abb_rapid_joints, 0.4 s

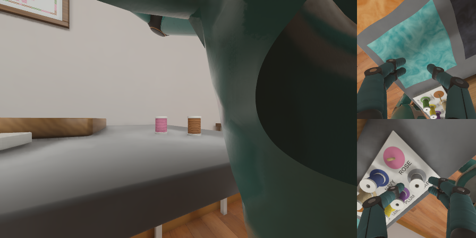R joints 152 39 -77 112 -61 87 77, 339 55 68, -1 0 -100, -87 -49 1, 49, tips 0 -34 146, 12 32 146, -12 32 146. L joints 130 92 -68 74 -81 113 -36, 549 456 121, 1 -1 -100, 63 -78 1, 43, tips 0 31 145, 12 -30 146, -12 -30 147. Torso joints 240. Base. Head -43 0. Camera 150 -61 38, 74 -68 0, -68 -74 0
T_ROB_R: MoveAbsJ [151.8,38.7,-77.2,112.1,-61.4,86.7,76.6], vmax, fine, tool0;
T_ROB_R: g_MoveTo 49.4;
T_ROB_R: Set_thumb [0.0,-34.1,145.5];
T_ROB_R: Set_index [11.5,32.3,146.4];
T_ROB_R: Set_middle [-11.5,32.4,146.4];
T_ROB_L: MoveAbsJ [129.6,91.6,-67.6,74.1,-81.2,112.9,-35.9], vmax, fine, tool0;
T_ROB_L: g_MoveTo 43.4;
T_ROB_L: Set_thumb [0.0,30.6,145.3];
T_ROB_L: Set_index [11.5,-29.9,146.5];
T_ROB_L: Set_middle [-11.5,-29.8,146.7];
Set_torso [240.1];
Set_base [0.0,0.0,0.0];
Set_head [-42.6,0.0];

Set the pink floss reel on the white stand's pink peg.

T_ROB_R: MoveAbsJ [154.2,45.6,-74.9,112.4,-56.5,91.2,72.5], vmax, fine, tool0;
T_ROB_R: g_MoveTo 51.7;
T_ROB_R: Set_thumb [0.0,-35.2,145.5];
T_ROB_R: Set_index [11.5,33.6,146.4];
T_ROB_R: Set_middle [-11.5,33.7,146.4];
T_ROB_L: MoveAbsJ [129.5,91.6,-67.6,74.1,-81.2,112.8,-35.9], vmax, fine, tool0;
T_ROB_L: g_MoveTo 43.7;
T_ROB_L: Set_thumb [0.0,30.5,145.3];
T_ROB_L: Set_index [11.5,-30.0,146.4];
T_ROB_L: Set_middle [-11.5,-29.9,146.6];
Set_base [-0.1,0.0,0.0];
